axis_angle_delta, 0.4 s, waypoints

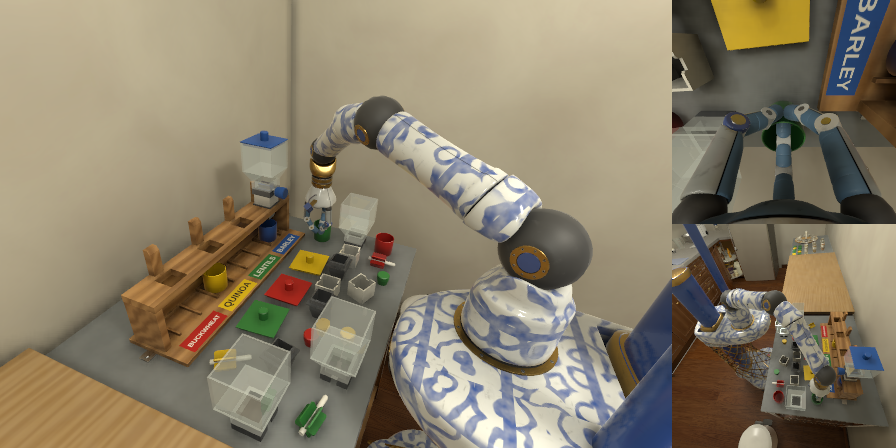R 539 -369 52, 0 0 -100, 87 -50 0, 3, tips 0 -10 147, 7 4 147, -10 5 147. Base. Camera 211 476 609, 27 -82 -51, -93 -35 7

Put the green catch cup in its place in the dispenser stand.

position: 0.0 0.7 1.7; gripper: 0.5; thumb: 0.0 1.6 -0.9; index: -1.8 -1.0 -1.4; middle: 2.1 -1.1 -1.4
base: 0.0 0.0 0.0
